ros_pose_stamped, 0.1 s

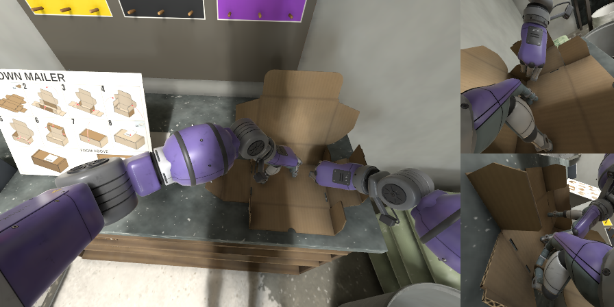R 452 -289 26, 65 -24 -72, 20 97 -14, 0, tips 15 38 106, 19 53 106, 7 45 63, -10 43 55. L 446 -153 17, 1 0 -100, -25 97 0, 83, tips 14 1 125, 21 -98 127, 4 -97 125, -12 -99 122. Base. Head -2 54. Camera 142 -1 558, 59 -2 -81, -3 -100 0
right_pose: {position: {x: 0.4517, y: -0.2893, z: 0.0259}, orientation: {x: 0.068, y: 0.924, z: -0.103, w: 0.361}}
right_gripper: {position: 0.0000}
right_thumb: {thumb_x: 0.0155, thumb_y: 0.0380, thumb_z: 0.1057}
right_index: {index_x: 0.0193, index_y: 0.0526, index_z: 0.1057}
right_middle: {middle_x: 0.0066, middle_y: 0.0447, middle_z: 0.0628}
right_ring: {ring_x: -0.0099, ring_y: 0.0428, ring_z: 0.0549}
left_pose: {position: {x: 0.4457, y: -0.1534, z: 0.0168}, orientation: {x: -0.127, y: 0.992, z: -0.002, w: 0.002}}
left_gripper: {position: 0.0831}
left_thumb: {thumb_x: 0.0142, thumb_y: 0.0005, thumb_z: 0.1254}
left_index: {index_x: 0.0206, index_y: -0.0977, index_z: 0.1267}
left_middle: {middle_x: 0.0042, middle_y: -0.0974, middle_z: 0.1249}
left_ring: {ring_x: -0.0123, ring_y: -0.0991, ring_z: 0.1219}
base: {forward: 0.0000, left: 0.0000, turn_left: 0.000}
head: {pan: -0.029, tilt: 0.947}

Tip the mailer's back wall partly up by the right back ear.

right_pose: {position: {x: 0.4644, y: -0.2943, z: 0.0358}, orientation: {x: 0.059, y: 0.942, z: -0.093, w: 0.317}}
right_thumb: {thumb_x: 0.0195, thumb_y: 0.0520, thumb_z: 0.0977}
right_index: {index_x: 0.0213, index_y: 0.0426, index_z: 0.0997}
right_middle: {middle_x: 0.0066, middle_y: 0.0447, middle_z: 0.0630}
right_ring: {ring_x: -0.0099, ring_y: 0.0428, ring_z: 0.0559}
left_pose: {position: {x: 0.4458, y: -0.1512, z: 0.0067}, orientation: {x: -0.127, y: 0.992, z: 0.000, w: 0.000}}
left_gripper: {position: 0.0679}
left_thumb: {thumb_x: 0.0149, thumb_y: -0.0052, thumb_z: 0.1261}
left_index: {index_x: 0.0206, index_y: -0.0978, index_z: 0.1269}
left_middle: {middle_x: 0.0042, middle_y: -0.0962, middle_z: 0.1255}
left_ring: {ring_x: -0.0124, ring_y: -0.0989, ring_z: 0.1219}
base: {forward: 0.0003, left: -0.0001, turn_left: 0.000}
